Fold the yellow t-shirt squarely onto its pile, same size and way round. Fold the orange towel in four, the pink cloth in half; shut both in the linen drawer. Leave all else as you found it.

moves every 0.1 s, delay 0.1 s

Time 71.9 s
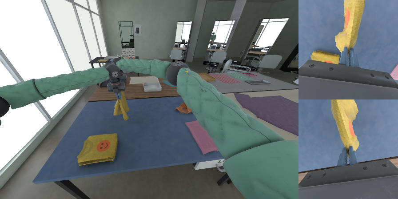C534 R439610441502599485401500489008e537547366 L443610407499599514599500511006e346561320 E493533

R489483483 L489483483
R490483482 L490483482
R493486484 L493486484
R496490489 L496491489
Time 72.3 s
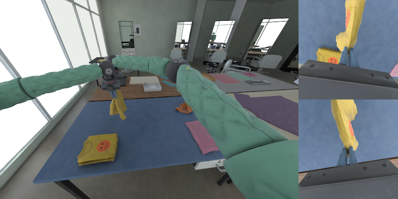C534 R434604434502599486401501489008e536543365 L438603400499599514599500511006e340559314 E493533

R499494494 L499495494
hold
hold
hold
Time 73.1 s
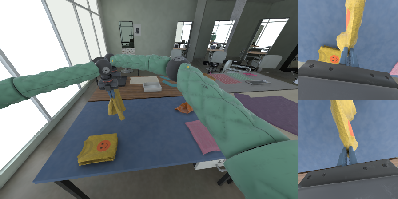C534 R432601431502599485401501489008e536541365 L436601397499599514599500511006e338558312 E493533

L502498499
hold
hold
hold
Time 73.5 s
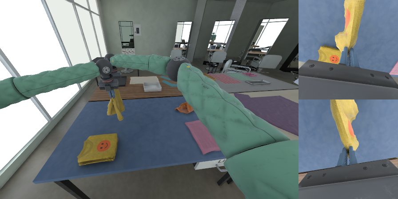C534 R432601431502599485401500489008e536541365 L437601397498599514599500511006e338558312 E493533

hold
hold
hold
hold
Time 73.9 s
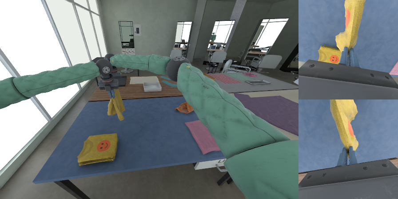C534 R432601431502599485401500489008e537541365 L437601397498599514599500511006e338558312 E493533

hold
hold
hold
hold
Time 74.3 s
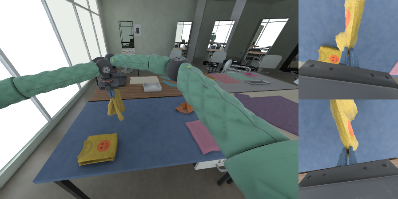C534 R433601431502599485401500489008e537541365 L437601397498599514599500511006e338558312 E493533

hold
hold
hold
hold
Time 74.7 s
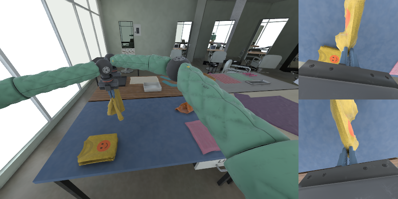C534 R433601431502599485401500489008e537541365 L437601397498599514599500511006e338558312 E493533

R497497492e487503497 L496498493e498500496
R491496486 L491497486
R484495479501500500500 L484495479501500500500
R480496473 L479495474
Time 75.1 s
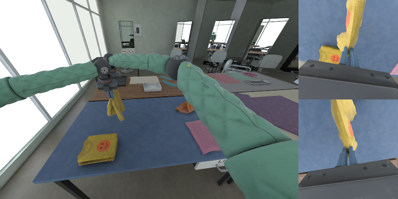C535 R431601429502599485401500489008e536539365 L435601395498599514599500511006e336557309 E493533

R479495471 L478496473
R480495473 L480497473
R481496474 L481497474
R481497473500500501500 L481497474
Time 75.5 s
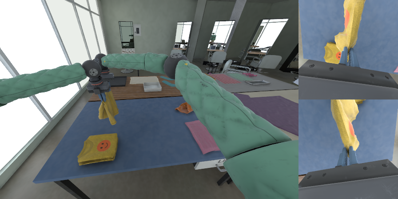C534 R421599417502599486401501489008e533538364 L425599384499599515599500511006e327558299 E493533

R481497472 L481497473e485500474
R482497473 L482497473
R483497472 L483497473
R483497473 L483498473
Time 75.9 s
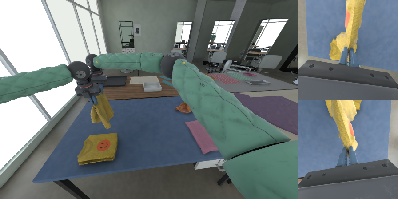C534 R412598406502599486401500489008e529536363 L416598373498599515599500511006e320557286 E493533

R484499473 L483499473
R484499473 L483499473
R484499473 L484499473
R484500473 L485500473
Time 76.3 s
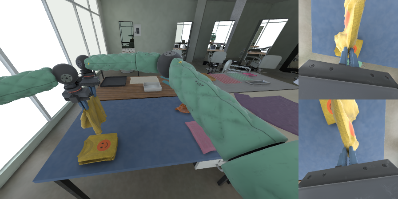C534 R404598395502599486401500489008e524535362 L408598361499599515599500511006e313558273 E493533

R484500473 L485500473
R485500472 L485500473e490501468
R486501473 L486501474
R487501474 L487501474
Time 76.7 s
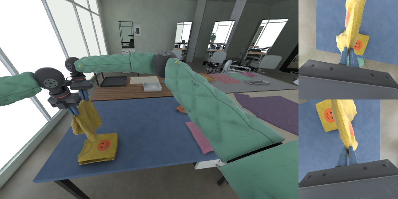C534 R397599383502599486401500489008e520535361 L400599350499599515599500511006e309559259 E493533

R489502475 L489502475
R492501477 L491501477
R494501478 L494501478
R495502479 L495502479
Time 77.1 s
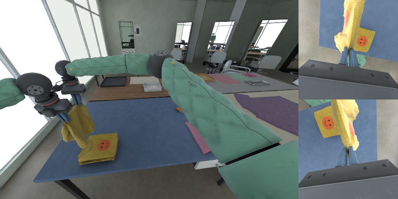C534 R391601373502599486401500489008e516535360 L394601340499599515599500511006e306560246 E493533

R495503480 L496503480
R496503481 L497503482
R498504482 L498504483
R499504484 L499504484
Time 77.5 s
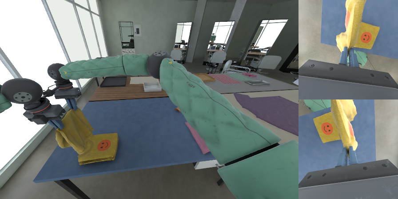C534 R388602365502599486401500489008e514535359 L392603332499599514599500511006e304561236 E493533

R500503488 L500503487
R501502491 L501502491
L501501495
hold
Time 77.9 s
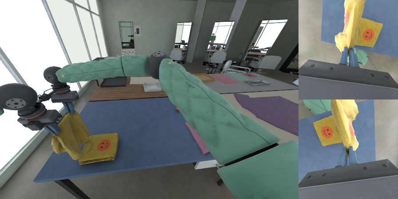C534 R387605360502599486401500489008e513535359 L391605327499599514599500511006e304562231 E493533

hold
hold
hold
hold
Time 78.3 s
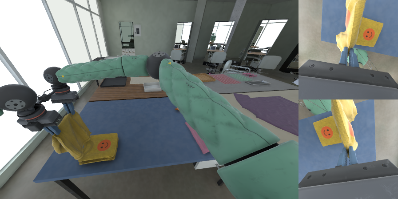C534 R387605360502599486401500489008e513535359 L391605326499599514599500511006e304562230 E493533

hold
R502498499
hold
hold
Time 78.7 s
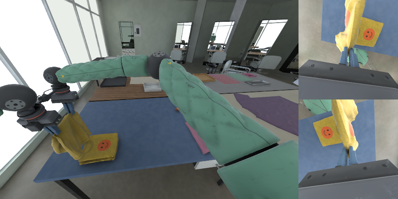C534 R387605360502599486401500489008e513535359 L391605326499599514599500511006e304562230 E493533

hold
hold
R499501498500501502500 L499500498500501502500
R496504496500501503500 L496503497500501503500
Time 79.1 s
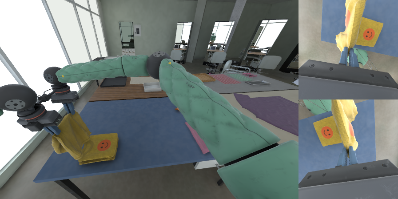C534 R388605360502599486401500489008e513535359 L391605326499599514599500511006e304562230 E493533

R495507495500500504500 L495507496499500504500
R494509495500500505500 L495508496499500505500
R497509496499500506500 L497508497500500506500
R500508497499500506500 L499508498499500506500
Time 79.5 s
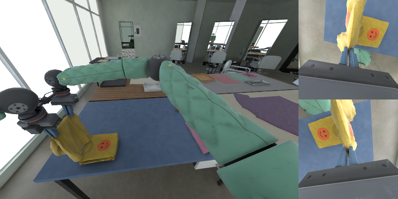C534 R385608358496599486401494490008e514538360 L388608325493599513599506510006e304563230 E493533

R504508499500500505500 L504507499499500505500
R508507499500500504500 L508507500500500505500
R511506500499500504500 L512507500500500504500
R514506501499500504500 L514506500499500504500e501500521
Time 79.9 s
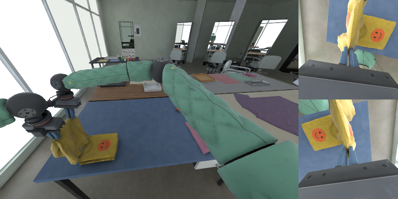C534 R386613358488598485401487490008e519542362 L389612325485598513599514510006e304563235 E493533

R514506501500500504500 L514505500499500504500e502499523
R514505500500500504500 L514505501500500503500
R513506499499500503500 L513506500500500502500
R512504500499500502500 L512505500500500502500
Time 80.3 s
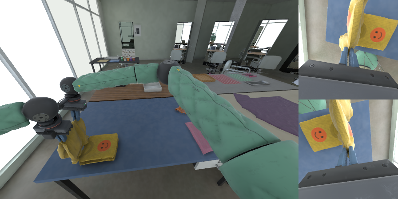C534 R391617358483597485402481490008e526545365 L394617325480597512598519510006e305564244 E493533

R512504500500500502500 L512504500500500503500
R513505501500500503500 L513504500500500503500
R513505501500500503500 L514504501500500503500
R513505500500500503500 L514505501
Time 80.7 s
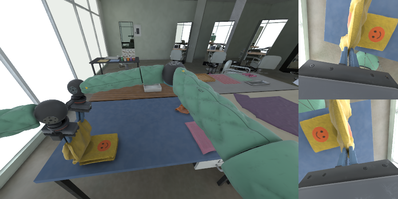C534 R396619359479597484403478490008e533547367 L399619326476596512597523510006e307565253 E493533

R513504500 L513505500499500502500
R513505500499500502500 L513505500499500503500
R512505501499500503500 L513505500500500503500
R512506500500500503500 L512505500500500502500e507503518
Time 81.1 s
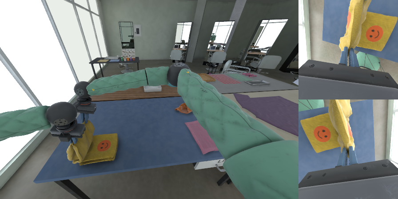C534 R401622359476596484404474490008e540549368 L404622326473596511596526510006e309567262 E493533

R512505500500500503500 L512506500500500502500e505501517
R512505500e510511502 L512506500500500503500
R513507500500500502500e510510502 L513506500
R512505501500500503500e511509502 L512505501500500502500
